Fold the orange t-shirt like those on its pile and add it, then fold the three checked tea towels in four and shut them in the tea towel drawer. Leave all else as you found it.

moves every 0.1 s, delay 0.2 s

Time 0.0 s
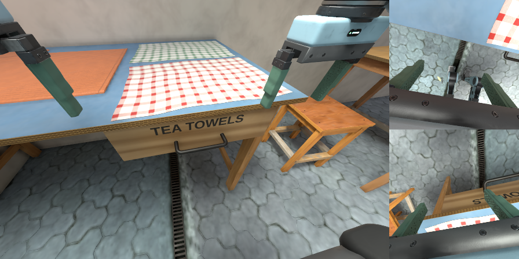C545 R550536307501600500402501478110e616510284 L440529286500600500598500521110e383505245 E487545

hold
E509498
E532494
E565488
E599482
E624477
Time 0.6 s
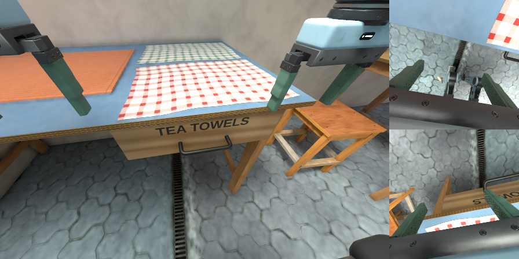C544 R555536303501600500401501485110e619511275 L444529289500600500599500515110e385505252 E491544

E637474
E635474
E618477
E589483
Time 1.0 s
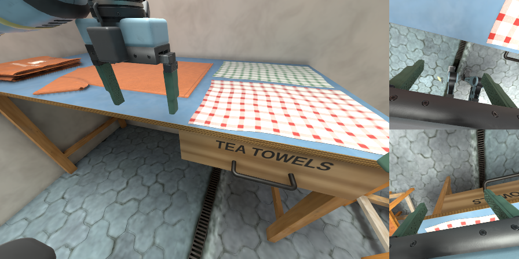C538 R584538265501600500406501535110e626513209 L481531308500600500593500464110e411507305 E521539

E553490
hold
hold
hold
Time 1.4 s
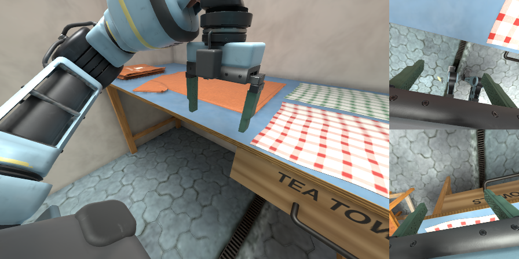C534 R591540231501600500426501567110e611514164 L511533308500600500574500433110e444509331 E542535

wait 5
R500501500 L500501500
Re500498499 Le499498500
hold
Re499495498 Le498496500
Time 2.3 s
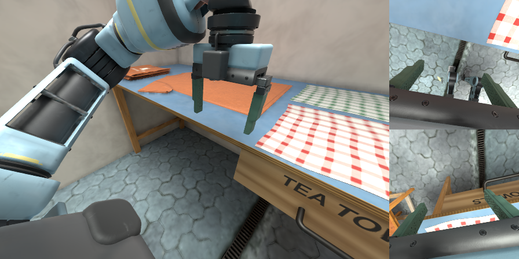C534 R591540230501600500427501568110e610514162 L512533308500600500573500431110e446509332 E543534

Re499495498 Le498496500
Re499494497 Le498494500
Re500494498 Le498495500
hold
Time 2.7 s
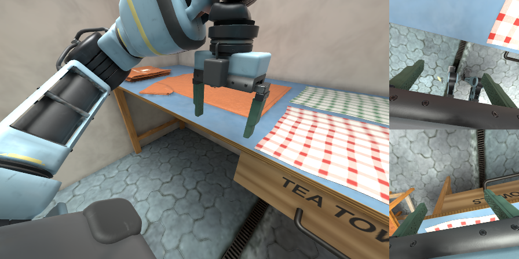C534 R592543230501600500427501568110e610515162 L513536309500600500573500431110e446510333 E543534

Re499492497 Le497493499
R501501500e498490496 L500501501e496491499
Re498488496 Le495489499
R500502500e499490496 L500502500e496491499
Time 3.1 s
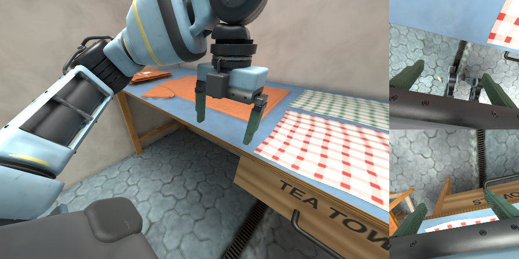C534 R593548232501600499427501568110e611518162 L514541310500600500573500431110e446513334 E543534

Re498489496 Le496490499
Re498489496 L500501500e496490499
Re498488496 Le496489499
Re498487496 Le496489499
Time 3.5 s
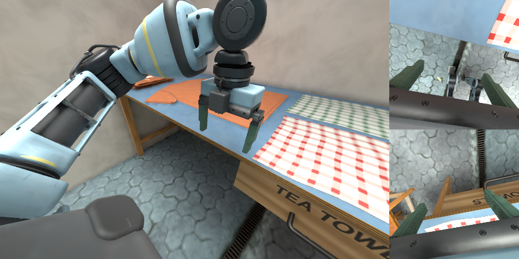C534 R595556234501600499427501568110e612521163 L516549312500600500573500431110e446516335 E543534

R500501500e498488497 Le497489499
Re498487497 Le497489499
Re498485497 Le496487498
Re498486497 Le497487498
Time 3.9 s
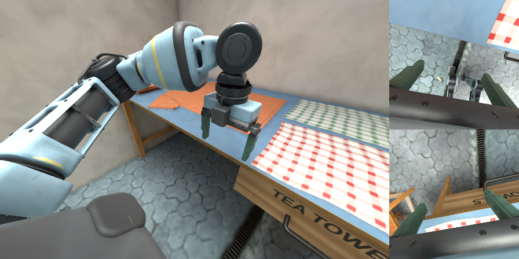C534 R597565236501600499427501568110e614524163 L518558315500600500573500431110e447521337 E543534

Re498488498 Le497489499
Re498488498 Le497489499
Re499489498 Le498490499
Re498487499 Le498489499
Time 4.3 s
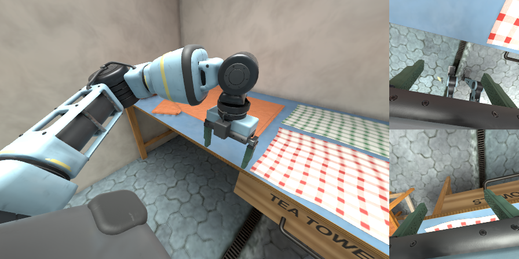C534 R599574238501600499427501568110e615528165 L520567317500600500573500432110e448525339 E543534

Re498486499 Le497488499
Re498487499 L499501500e498488499
Re499487499 Le498488499
Re499486500 Le499488498
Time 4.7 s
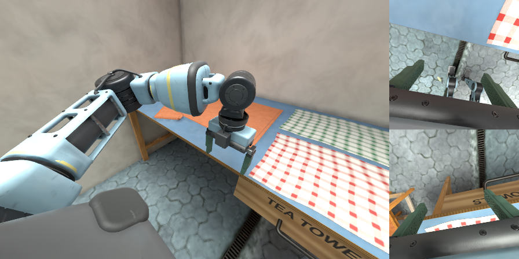C534 R601583240501600499427501568110e616532166 L522576319500600499573500432110e449529340 E543534

R500501500e498486500 Le500487499
Re499487500 Le499487499
Re499487500 Le500488499
Re499488500 Le499490498
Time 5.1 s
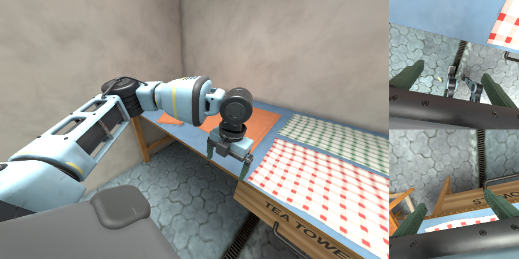C534 R603593242501600499427501568110e617535168 L524586321500600499573500432110e450533341 E543534

Re499489500 Le501490498
Re499488501 L500500500e500489498
R500500500e498486501 Le500487498
Re498485502 Le501487498
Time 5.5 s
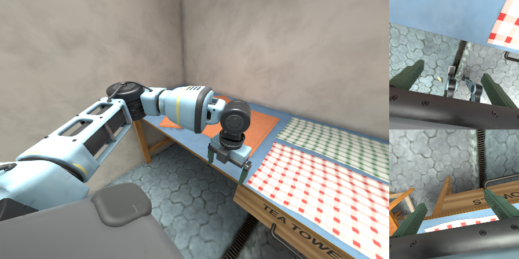C534 R605601244501600499426501568110e618538170 L525594322500600499573500432110e451537342 E543534

Re498486502 Le501488498
Re498487502 Le501488498
R500500500e498488502 Le501488497
Re498487502 Le501488497
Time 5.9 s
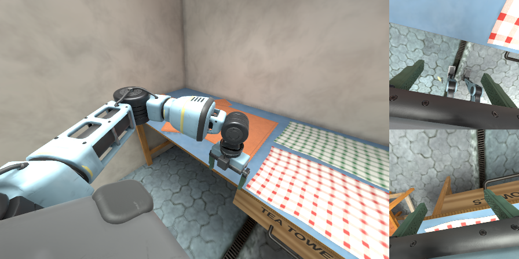C534 R606611246501600499426501568110e619542172 L527604324500600499573500432110e453541343 E543534

Re497486503 L500500500e501487497
Re497486503 Le501488496
Re496485504 Le502486495
Re495484504 Le502485494
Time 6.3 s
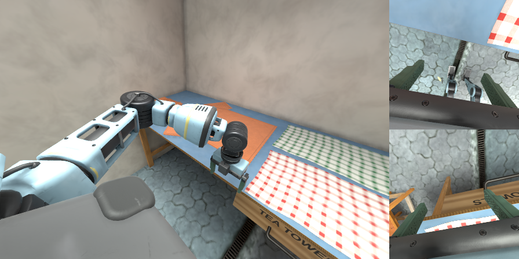C534 R608620248500600499427501568110e620545176 L529613326500600499573500432110e456545344 E543534

Re495483505 Le503484493
Re494483505 Le503484493
Re494485505 Le503486492
R499500500e493487504 Le502487492
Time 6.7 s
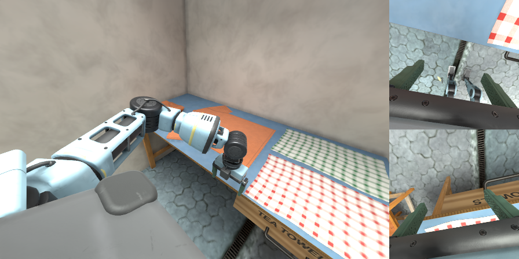C534 R612631252500600499426501568110e622550181 L533624330500600499573500432110e460549346 E543534

Re493489504 Le502488492
Re494490504 L500499500e502490493
R500499500e494490503 Le502491493
R500498500e493491503 Le501491492
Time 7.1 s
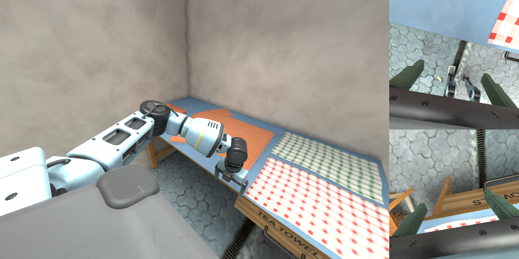C534 R616641256500600499426501568110e623554188 L537634335500600499573499432110e466554347 E543534

Re493491502 Le501491492
Re494493502 L500499500e501493493
Re494495502 L499499500500501500500e501495494
R501498501 Le501494494
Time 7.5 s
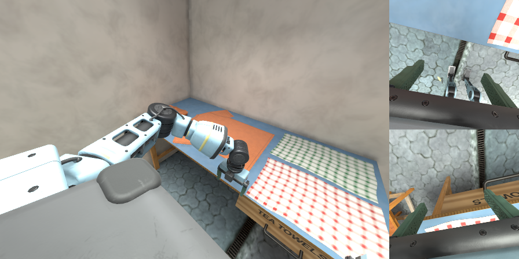C534 R620647260500600499426501568110e624556194 L541640339500600499573499432110e470556348 E543534

hold
R500499500e496497501 Le501497496
Re497497500 L500499500
R501495502501500499500 L502495501
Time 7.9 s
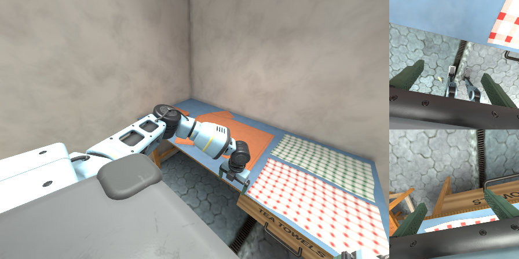C534 R623651263500600499427501568110e625558198 L543643342500600499573499431110e473558348 E543534

R499501499
hold
hold
hold
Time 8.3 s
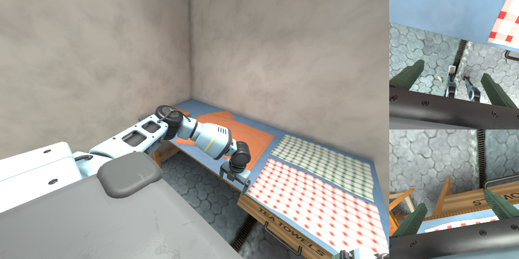C534 R623652264500600499426501568110e625559199 L544645343500600499573499431110e475559348 E543534

L500499501
hold
E493501
E474503
E444507
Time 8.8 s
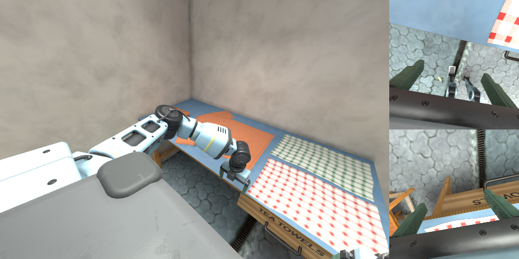C534 R624651264501600499426501568110e625558199 L544645343500600499573499431110e474558348 E543534

E411510
E382514
E360516
E348518
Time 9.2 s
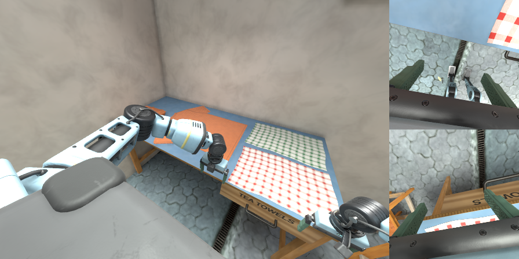C536 R611651294501600500412501547110e628558231 L514644351500600499587499451110e446558339 E529536

E347517
E358516
E378514
E407511
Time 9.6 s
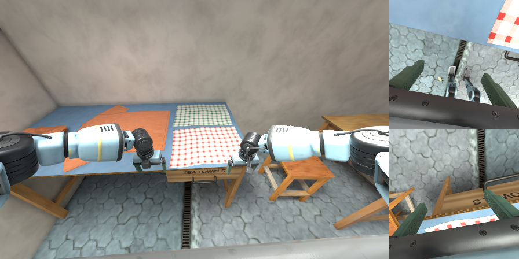C540 R550649348501600500401501486110e601556308 L439642336501600500599499513110e390556286 E492540

E442507
hold
hold
hold
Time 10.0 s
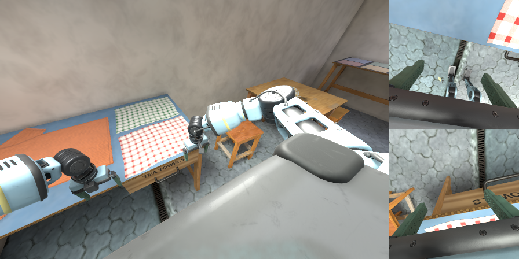C543 R501648359501600501414501449110e564555341 L402641306501600500587499550110e377555241 E470543

hold
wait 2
R506497499 L495498492
R512494499 L489497482
R518491497 L482495473
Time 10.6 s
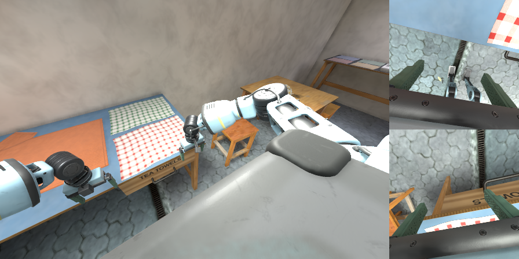C543 R498648359501600501415501447110e562555342 L401641304501600500586499551110e377555238 E469543

R522490496 L479495467500500501500
R524489496 L477494464e485491464
R524488497 L477494464e487490463
R524488497 L476493465
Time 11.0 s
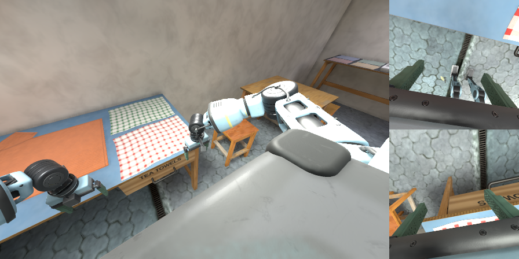C543 R505645358501600501415501447110e569552342 L394639293500600500586500551110e371553227 E469543

R525490496 L477495464499499500500
R524489497 L477494464
R524488497500501500500 L477493465
R525488497 L477494464
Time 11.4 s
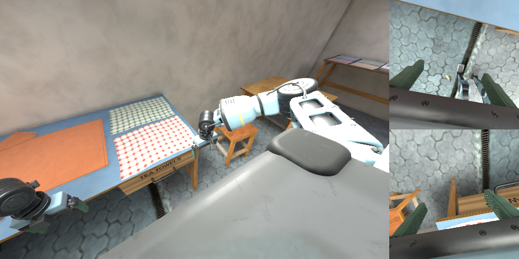C543 R515640357500600501415501448110e580550339 L384637278500600500586500552110e366550211 E469543

R524489496 L478494466
R518491497499500500500 L482495473e500495471
R512494498 L487497481
R506497500 L494499491
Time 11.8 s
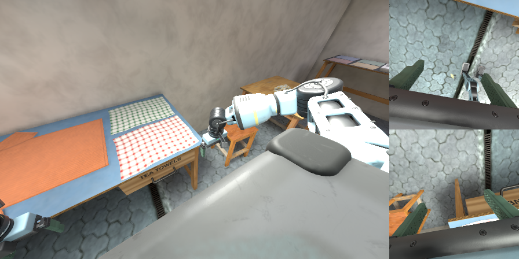C543 R525635355500600501414500448110e591547335 L374635263500600500585500552110e364549194 E469543

L498500497
hold
R500500500
hold
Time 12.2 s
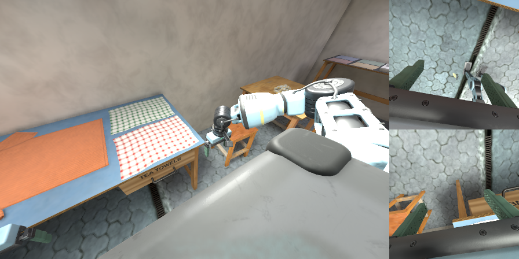C543 R529634355500600500414500448110e594547333 L371634258500600500585500552110e364548188 E469543

B500501500
B500504500
B500506500
B500508500
B500509500
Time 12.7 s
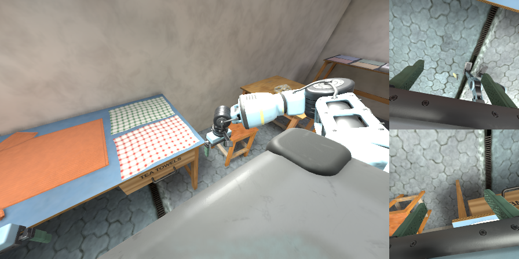C543 R528634355500600500414500448110e594547333 L371634258500600500585500552110e364548188 E469543

B500509500
B500509500
B500508500
B500506500
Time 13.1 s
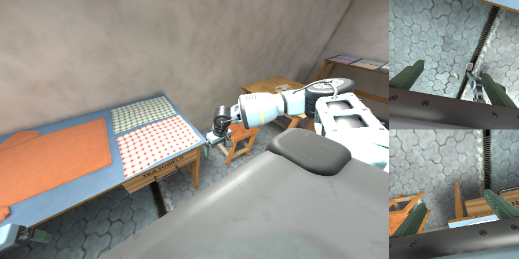C543 R529634355500600500414500448110e595547334 L371634258500600500585500552110e364548189 E469543

B500503500
hold
B500500500
B500501500
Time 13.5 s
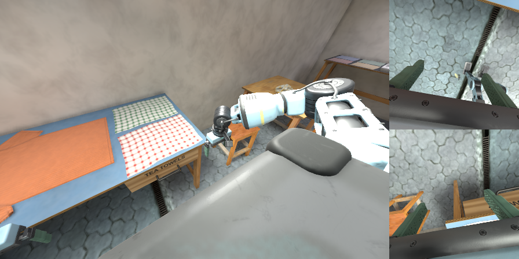C543 R529634355500600500414500448110e595547334 L371634258500600500585500552110e364548189 E469543

hold
B500502500
hold
B500502500
